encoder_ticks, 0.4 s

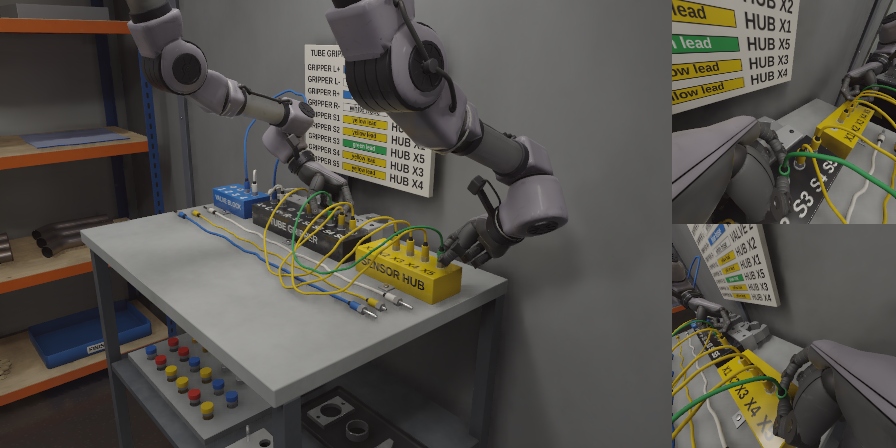R joints 21 7 46 62 -69 -39, 440 -152 943, -42 58 -70, 87 49 -12, 2, tips 15 34 108, 22 56 110, 5 45 63, -12 43 56, -28 40 51. L joints 15 4 57 53 -67 -35, 445 145 943, -37 -48 -79, -87 49 11, 2, tips 13 -33 108, 22 -55 109, 5 -45 63, -12 -43 56, -28 -40 51. Torso joints 766. Base. Camera -283 -700 1309, 62 71 -32, 75 -66 1
2282,2125,2569,2756,1263,1609,2,15,34,108,22,56,110,5,45,63,-12,43,56,-28,40,51,2223,2094,2699,2647,1291,1651,2,13,-33,108,22,-55,109,5,-45,63,-12,-43,56,-28,-40,51,766,0,0,2048

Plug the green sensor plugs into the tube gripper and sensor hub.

2295,2123,2528,2762,1277,1584,0,21,63,89,20,29,86,5,45,64,-12,43,56,-27,40,51,2230,2095,2670,2654,1304,1631,0,21,-62,90,20,-29,87,5,-45,63,-12,-43,57,-28,-40,51,764,0,0,2048
